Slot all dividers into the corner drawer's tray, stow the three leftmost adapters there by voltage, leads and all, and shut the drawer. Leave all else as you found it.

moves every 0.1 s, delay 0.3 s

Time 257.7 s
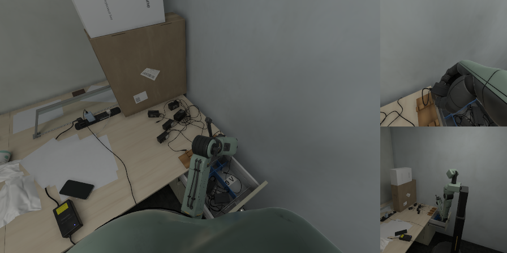C551 R536664362493578563598515491030t520530649i531580649m509579650r487552568e494664255 E461550

R517504454498500499500
R518504456498501499500
R518504458498502499500
R519502458497502499500
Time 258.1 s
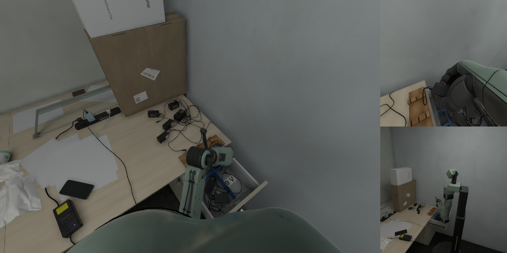C551 R535670350494580560598515490030t520530649i531580649m509579650r487552568e491665242 E461550

R519502457497503499500
R520503457498504499500
R520503458498504498500
R519503458497504498500
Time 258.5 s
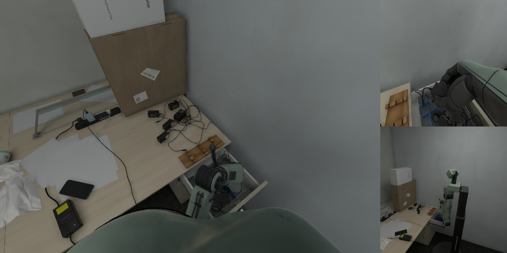C551 R543672330496582557598513488030t520530649i531580649m509579650r487552568e486665227 E461550

R518504458497504499500
R519506459498505499500
R518510465497505498500
R513515491497505498500
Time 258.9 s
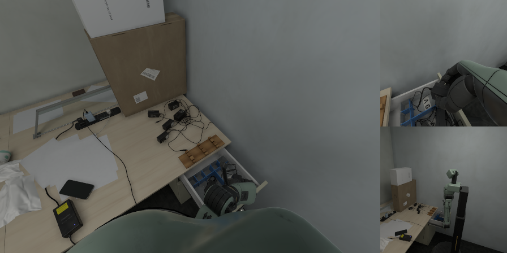C551 R552673311500584555598511483030t520530649i531580649m509579650r487552568e475662219 E461550

R509519520497506499500
R507517539497507499500
R507514546498507499500
R505513548498506499500
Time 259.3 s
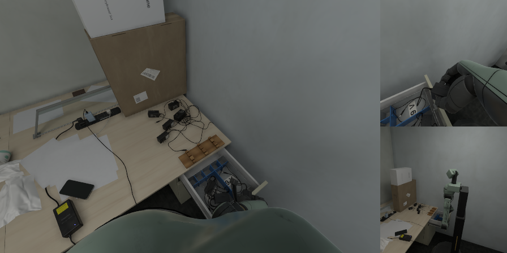C551 R560678298505585552597509476030t520530649i531580649m509579650r487552568e467660218 E461550

R503514547498506499500
R500516546498507499500
R498519545498507499500
R492526537498507500500
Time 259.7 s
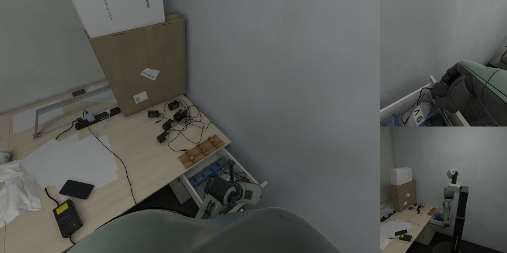C551 R563685317512587548594506466030t520530649i531580649m509579650r487552568e483664227 E461550

R485534528498507500500
R482540518498507499500
R483542510498507499500
R494543506498508500500
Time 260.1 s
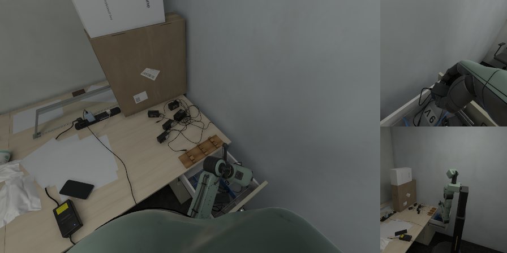C551 R562695336518588543589504455030t520530649i531580649m509579650r487552568e492665243 E461550

R507542504498507501500
R518540502499504501500
R525539500
R525540499
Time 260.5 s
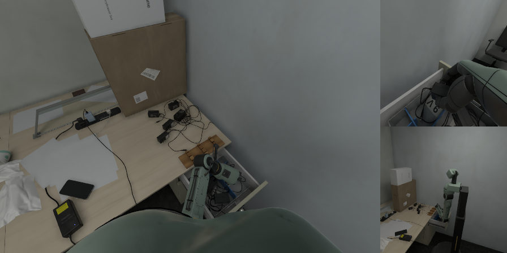C551 R557713342525589538583500444030t520530649i531580649m509579650r487552568e494665251 E461550

R521539499
R512532499
R504525499
R501519499t505531490i498485496m498486495
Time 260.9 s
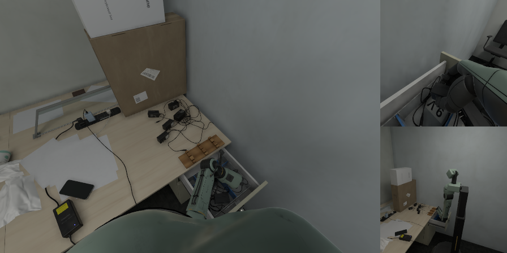C551 R566732342525590536581500441030t520530649i531580649m509579650r487552568e497664257 E461550

R501514499
R501510500
R500507500
R500503501
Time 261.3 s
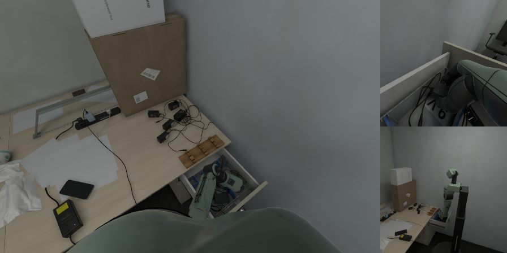C551 R569744342526590536581500442030t519531648i531580649m509580650r487552568e499663261 E461550

hold
hold
Rt504523493i499488497m499490496
Rt501508498i500496499m500496499
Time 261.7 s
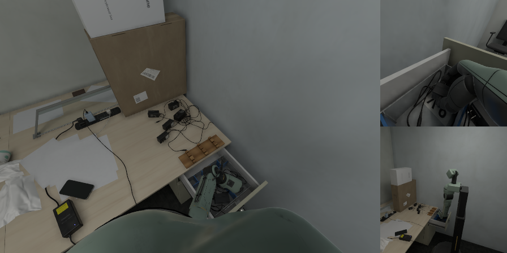C551 R569748342525590536581500442030t519531648i530580649m508580651r487552568e499662263 E461550

R500500501t500499500i500501500m500501500
hold
Ri500501500m500501500
Rt501500500i500501500m500501500
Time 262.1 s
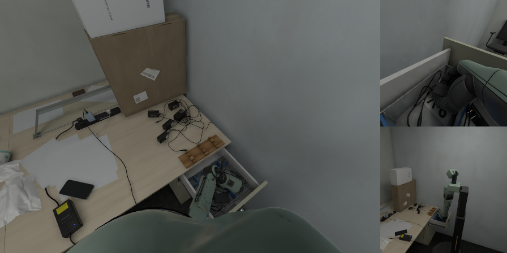C551 R569748342525590536581500442032t519529648i530580650m508580651r487552568e499662263 E461550

Rt501498500i500503500m500503500
Rt501495500i500507500m500508499r500499503
Rt501495500i500506500m500506499r500499506
Rt500497500i500503500r500499506
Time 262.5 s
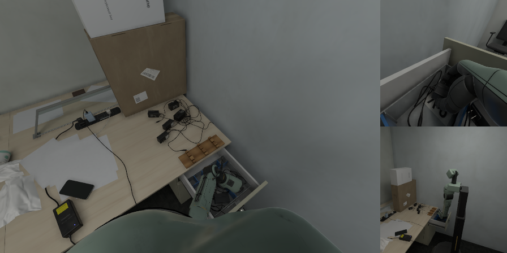C551 R569748342525590536581501442035t519528649i531582650m508582651r487552568e500662263 E461550

R500499499t500501500r500499506
R500493499t500501500r500498505
R500486500r500498505
R500478500m500499500
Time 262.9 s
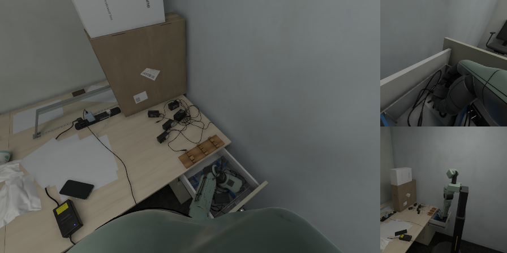C551 R569748342525590536581501442046t520523649i531588650m508588650r487551573e500662263 E461550

R499471500
R496465499r500500501
R494461499
R494465499
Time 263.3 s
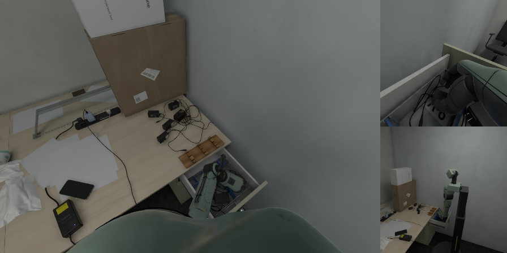C551 R569741342525590536581501442045t520524649i531588650m508588650r487548579e499663260 E461550

R495474500499500500500t500502500i500499500m500498500
R495485498497497501500t500505500i500496500m500495500
R495493495495493503500t500508500i500492500m500495500
R493496491494489504500t500504500i500494500m500495500
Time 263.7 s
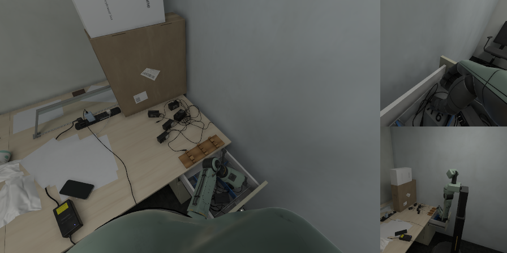C551 R567725342525590536581501442045t520524649i531588650m508587650r487548580e496664256 E461550

R490495490492486505500t500504500i500496500m500495500
R489495489491485505500t500503500i500496500m500496500
R490495489492484505500t500504500m500497500
R489495489492484505500t500503499i500499500m500498499
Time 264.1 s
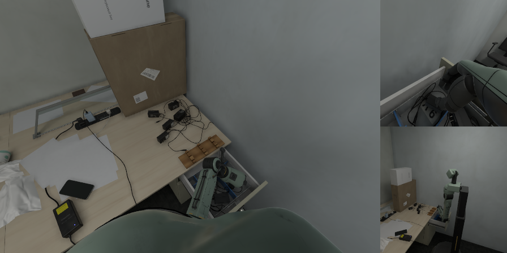C551 R563721339516594531588500453032t520531649i531581650m508581650r487548580e495665252 E461550

R489494489492484505500t499500500i500499500m500499500
R489495489493484504500t500501500m500499500
R489495489493484503500t500505499i500497499m500497499r500500498
R489495488493483503500t500501500i500500501m500501500r499500500
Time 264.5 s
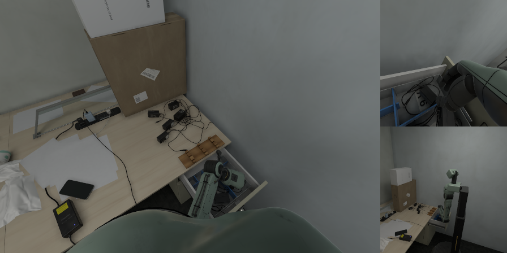C551 R557718333503598521597503475024t520534648i531578650m508578650r487548580e493665246 E461550

R489497488494483503500i500501500m500501500r500500501
R489499487494483503500r500500501
R488501485494483502500
R488503484495483502500
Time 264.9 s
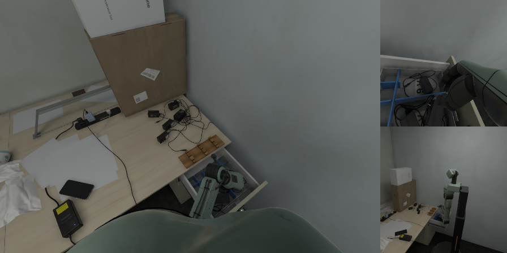C551 R552716328494599509600506501021t520536648i531577650m508577649r486548579e491665240 E461550

R489504484496483502500
R489504483496482501500
R488504483496482500500
R488504483496482499500
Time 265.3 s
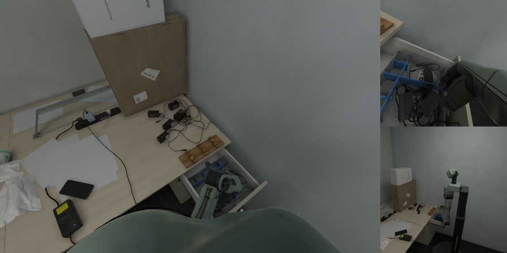C551 R547717320489599498596511527024t519535648i531578650m508577650r486548580e488665233 E461550

R488504483496482499500
R488504483497483499500
R488504483497483499500
R490503486498486499500
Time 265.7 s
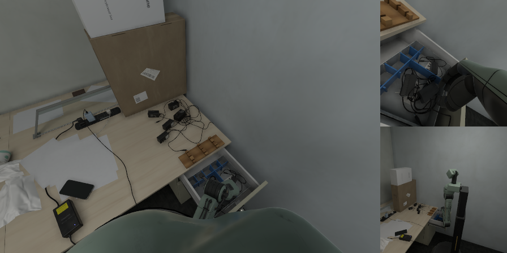C551 R541719312492599489585513552024t519535648i531578650m508577650r486548580e483664225 E461550

R493504489499490499500
R497508494499494500500
R500514497
R501520497
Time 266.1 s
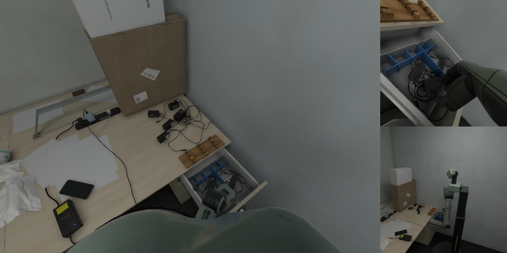C551 R537720306496599484572514568024t519535648i531578650m508577650r486548580e477662217 E461550

R502525497
R502526497
R501524498
R501521499
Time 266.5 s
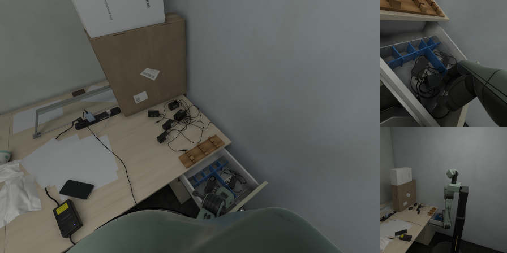C551 R537728304497598483568515572024t519535648i531578650m508577650r486548580e476661216 E461550

R501519499
R500518499
R500516500
R500510501
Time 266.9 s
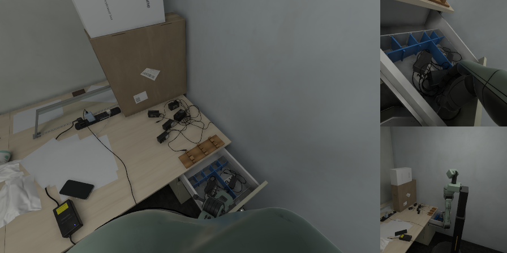C551 R537738303497598483568515572024t519535648i531578650m508577650r486548580e476662217 E461550

hold
hold
Rt500501500m500499500
Rt500505500i500497500m500496500
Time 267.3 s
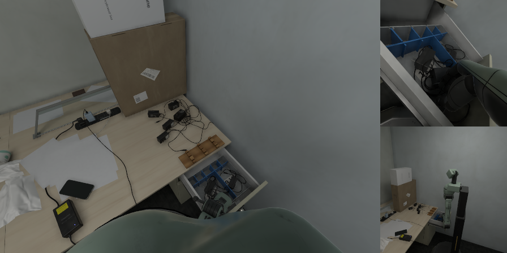C551 R537744303497598483568514572023t519535648i530577649m508577650r486548580e476662218 E461550

hold
Rm500495500
Rt500504500i500497500m500495500
Rm500495500
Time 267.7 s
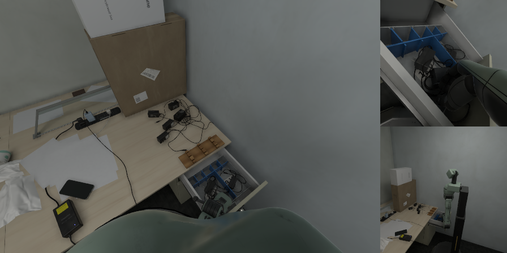C551 R537744303497599483568514572019t520537648i530576649m508575650r486548580e476662218 E461550

Rt500503500i500497500m500495500
Rt500504500i500497500m500495500
Ri500497500m500495500
Rt500504500i500497500m500495500
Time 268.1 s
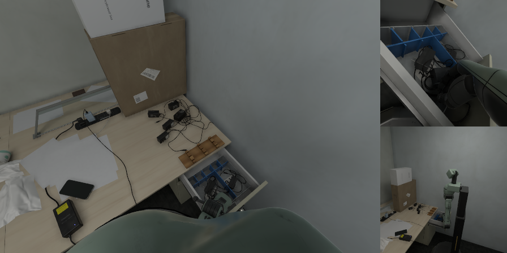C551 R537744303497599483568514572011t520542648i530573649m508570650r486548580e476662218 E461550

Rt500504500i500497500m500495500
Rt500504500i500497500m500495500
Rt500504500i500496500m500495500
Rt500504500i500496500
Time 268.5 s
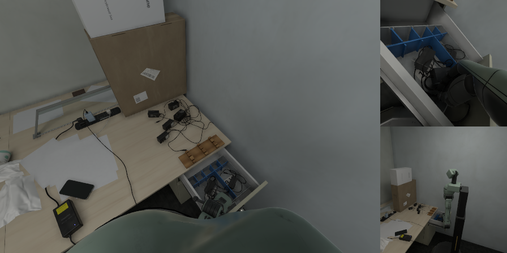C551 R537744303497599483568514572001t520546649i530569649m508563650r486548580e476662218 E461550

Rt500505500i500495500
Rt500507499i500495500
Ri500494500
R500499500t500502499i500493499
